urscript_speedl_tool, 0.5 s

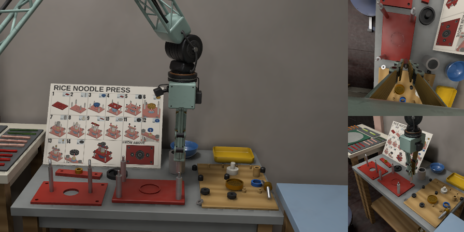R 34 527 1307, 0 100 0, 1 0 100, 16. Camera 1406, 1 30 96, 100 -3 0

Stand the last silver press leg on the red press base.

speedl(in_tool([-0.001, -0.001, 0.026, 0.00, 0.00, 0.00]), a=5)
rq_move(243)
